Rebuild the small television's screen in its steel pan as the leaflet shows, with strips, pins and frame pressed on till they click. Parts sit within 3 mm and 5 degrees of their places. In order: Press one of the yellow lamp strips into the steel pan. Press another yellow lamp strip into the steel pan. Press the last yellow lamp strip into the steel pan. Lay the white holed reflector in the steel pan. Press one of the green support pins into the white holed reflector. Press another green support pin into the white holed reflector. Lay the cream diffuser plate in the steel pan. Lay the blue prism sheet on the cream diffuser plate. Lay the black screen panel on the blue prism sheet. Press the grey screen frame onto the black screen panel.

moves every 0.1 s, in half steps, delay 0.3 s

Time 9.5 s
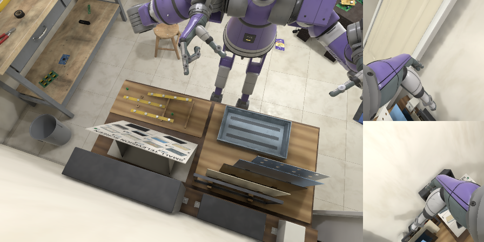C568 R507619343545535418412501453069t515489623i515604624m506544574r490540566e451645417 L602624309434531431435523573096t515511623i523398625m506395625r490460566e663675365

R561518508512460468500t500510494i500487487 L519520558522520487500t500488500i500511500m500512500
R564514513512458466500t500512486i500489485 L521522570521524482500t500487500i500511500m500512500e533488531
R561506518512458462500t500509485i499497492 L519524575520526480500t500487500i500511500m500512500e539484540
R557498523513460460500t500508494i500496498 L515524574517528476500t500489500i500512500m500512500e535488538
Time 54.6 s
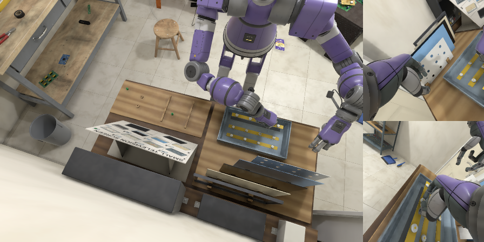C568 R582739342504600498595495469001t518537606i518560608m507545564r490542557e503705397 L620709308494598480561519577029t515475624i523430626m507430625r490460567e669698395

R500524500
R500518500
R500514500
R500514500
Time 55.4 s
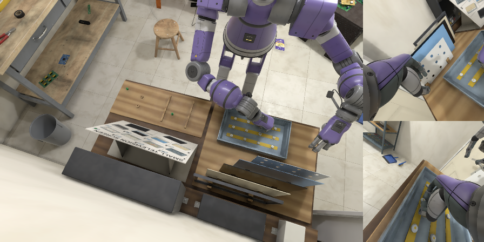C568 R582748342505600499595495470001t518536605i518560607m507545564r490542557e505707399 L620709308494598480561519577029t515475624i523430626m507430625r490460567e669698395

Rt501506499i501494499r500500499
Rr500500499
Rt501507499i501493498m500500499
Rt501505499i501495499 Lt500498501i500504500m500502501
R497510501t500502500i500498500 Lt500496501i500506500m500504501
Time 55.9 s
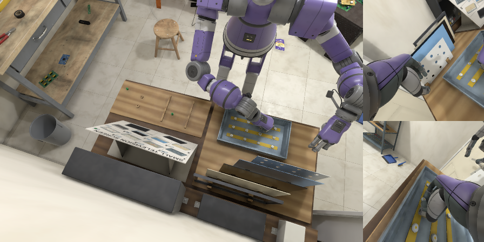C568 R582749341505600499595495470001t518536604i518560606m507545564r490543557e505707399 L620709309494598480561519577029t515475624i523430626m507430625r490460567e669698395

R500502500500500500500t500499500i500501500m500500501 Lt500495500i500506500m500505500
R500498500t500498500 Lt500494500i500505500m500506500
Rt500497501i500503500 Lt500494499i500503499m500503499r500500499
R500492500t500497500i500503500 Lt501484495i499508497m499508497r500500497
R500484500t500495501i499504500m500499503r500499503 Lt500499500i500501500m500502500r500500499
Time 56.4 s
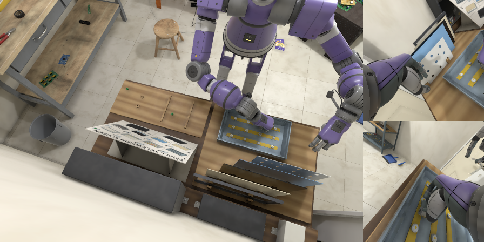C568 R582749341505600499595495470002t518536604i518560606m507545563r490543556e505707399 L620710308494598480561519577022t515472625i524436626m507434626r490460567e669698395

R500466500t500495501i499503501m500499506r500499505 Lm500500501r500500501
R496452500t500495501i499503501m500500506r500499505
R481438506495500502500t499495501i499504501m500500506r500499505 Li500498500
R459430513485502505500m500500504r500499504 Li500499500
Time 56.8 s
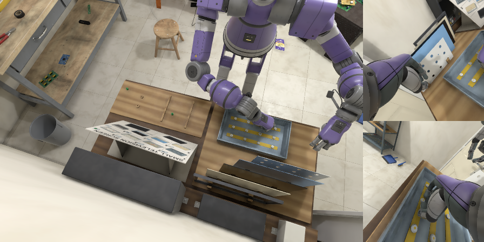C568 R582746342505600499595495470008t518531605i518565606m507544566r490542558e504707398 L620709308494598480561519577006t515462623i523441625m506440625r490460565e669698395

R433436520478502509500m500500503r500499504 Lt500501500
R413452528472502511500
R405470531471500510500
R399482531472500511500t500499500
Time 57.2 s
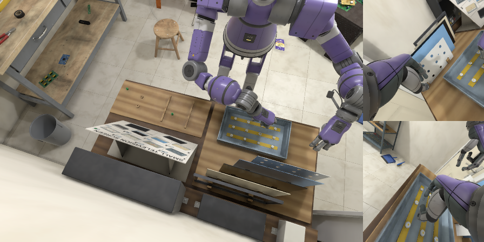C568 R578735342503600494595495469015t517526606i517568607m507544572r490541564e499704398 L620709308494598480561519577013t515467624i523439625m506439625r490460566e669698395

R399492531478502509500
R395498530482502508500 L498500499
R396498528487502506500 L492498493499496502500
R397496526 L484494486497494503500
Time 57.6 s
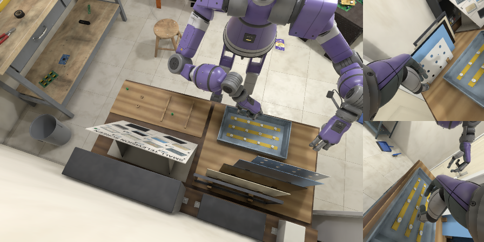C568 R559727348496596473595496470016t517525606i517569607m507544574r490541566e481703408 L620709308494598480561519577014t515468624i523439625m506439625r490460566e669698395

R399494527504502501500 L469488474494488504500
R395492525508502501500 L452484461491482507500
R397490524509502499500 L438480449488478510500
R397488524509502499500 L431478445487476512500
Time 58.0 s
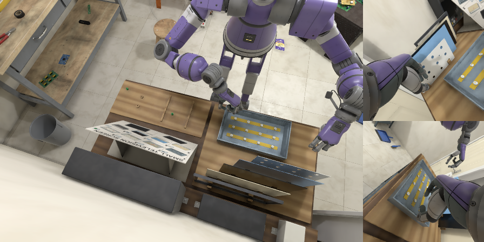C568 R537726354491593464595496469017t517524606i517569607m507544574r490541566e465698424 L618709307493598479559521578014t515468624i523439625m506439625r490460566e668699393

R404486522506502500500 L433476445487476512500
R420488520 L444480454490480509500
R443492515502502501500 L461486467493486508500
R465494508 L475492480494490504500
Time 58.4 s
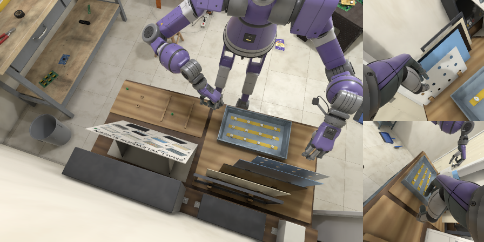C568 R515724359491595469594498467017t517524606i517569607m507544574r490541566e453686438 L606705297490595471545530584014t515468624i523439625m506439625r490460566e659703384

R484498503 L488496491
hold
R500500500
hold
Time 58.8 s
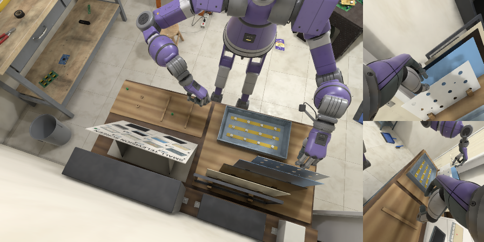C568 R503722363491595470594499466017t517524606i517569607m507544574r490541566e448679447 L597701289488593465534537587014t515468624i523439625m506439625r490460566e649705378

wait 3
L501504498504500500500
L500508496507500498500
L496512492515500495500
L493518489522500493500
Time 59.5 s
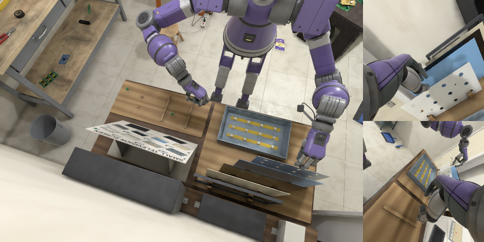C568 R502722363490595471594499466017t517524606i517569607m507544574r490541566e448678447 L597701289489593464533538586014t515468624i523439625m506439625r490460566e648706378

L492522486526500493500
L495522485526500493500
L496520488522502493500
L498522493515502495500
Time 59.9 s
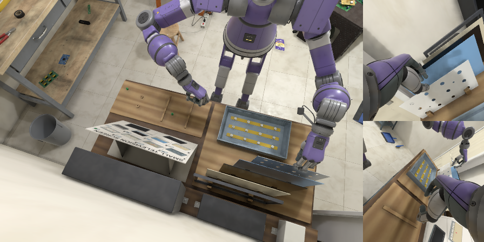C568 R502722363490595471594499466017t517524606i517569607m507544574r490541566e448678447 L596704288492597476534525590014t515468624i523439625m506439625r490460566e645702372

L498524499
L500524500503498499500
L500524500
L500522500
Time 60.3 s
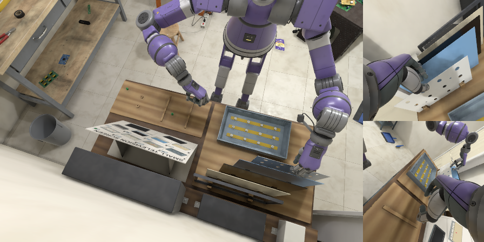C568 R502722363490595471594499466017t517524606i517569607m507544574r490541566e448678447 L596709286496599490536511593014t515468624i523439625m506439625r490460566e643700368

L499520497t500497500i500503500m500502500
Lt500495500i500505500m500504500
Lt500495500i500505500m500504500
Lt500495500i500505500m500504500
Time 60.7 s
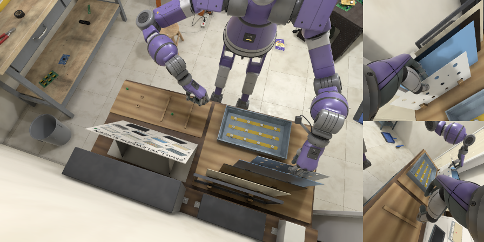C568 R502722363490595471594499466017t517524606i517569607m507544574r490541566e448678447 L596713287497599490535511593013t515468624i523439625m506440625r490460566e643701369

Lt500495500i500505500m500504500
Lt500495500i500505500m500504500
Lt500499500i500501500m500500499
Lt501493497i499503498m500502498r500500499
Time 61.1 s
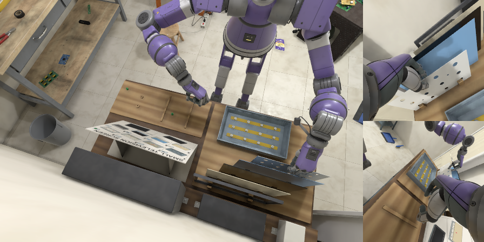C568 R502722363490595471594499466017t517524606i517569607m507544574r490541566e448678447 L596714286497599490535510593002t515462624i524444626m506445625r490460566e642702369

Lt501486494i498506497m499505497r500500497
Lt502483493i498508497m499507497
Lt502485494i498508497r500500497
L500494500m500507497r500500497
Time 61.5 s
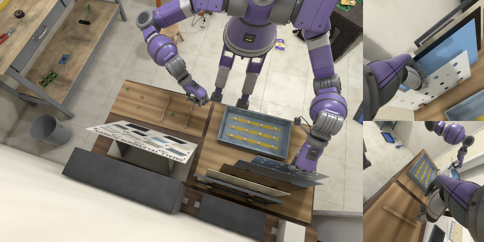C568 R502722363490595471594499466017t517524606i517569607m507544574r490541566e448678447 L596714286497599490535510593000t515460624i524447625m506447624r490460566e642702369

L500488500
L500478500r500500497
L500474500
L500464500t501485494r500499497
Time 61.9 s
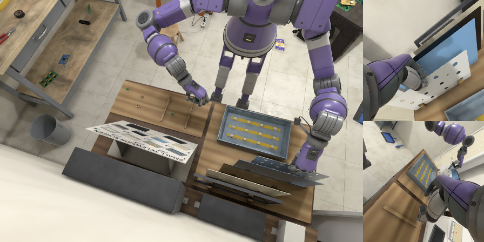C568 R502722363490595471594499466017t517524606i517569607m507544574r490541566e448678447 L596713286497599490535510593000t515459624i523447625m506448625r490460562e642701369

L499456502
L497448508
L491448518503502499500r500499498
L480468544507502498500
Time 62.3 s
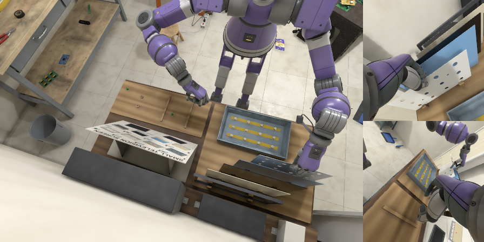C568 R502722363490595471594499466017t517524606i517569607m507544574r490541566e448678447 L596707286497599490535510593000t515459624i523447625m506448625r490459558e642698366

L468492569511500498500
L461506582514500497500
L461508584515500495500
L461508582515500495500e492508504
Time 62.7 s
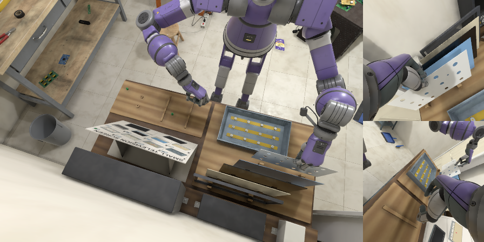C568 R502722363490595471594499466017t517524606i517569607m507544574r490541566e448678447 L593699293498600493536507593000t515459624i523447625m506448625r490458556e642697364

L463508582514500497500e511490498
L463508584514500497500e527474491
L463508584515500495500e525466484
L464506581514500497500e515466482
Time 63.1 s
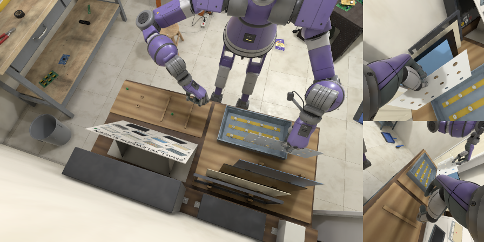C568 R502722363490595471594499466017t517524606i517569607m507544574r490541566e448678447 L586700308501600501536498593000t515459624i523447625m506448625r490458556e640699365

L467506573514500497500e506470483
L472506560511500498500e502476484
L478504547509500499500e499478485
L486504533507500498500e500486489
